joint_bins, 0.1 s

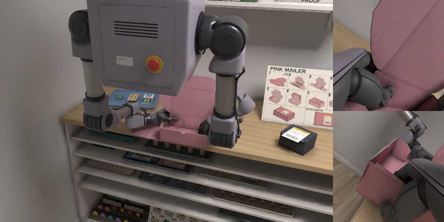R joints 5 1 95 48 -104 -85, 377 -145 886, -7 14 -99, -11 98 15, 13, tips 16 39 121, 22 67 125, 5 67 124, -16 102 122, -36 86 110. L joints -2 2 81 96 -51 -24, 451 43 915, 4 -98 -19, -99 -2 -12, 2, tips 16 -48 119, 22 -67 125, 5 -65 124, -12 -63 122, -31 -62 110. Torso joints 680. Base. Camera -786 -328 1593, 85 29 -44, 33 -94 1

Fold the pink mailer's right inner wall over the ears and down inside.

128 127 127 124 127 128 1 128 129 128 128 127 127 128 128 128 128 128 128 128 128 128 128 128 128 128 128 128 0 128 128 128 128 128 128 128 128 128 128 128 128 128 128 128 128 128 128 128
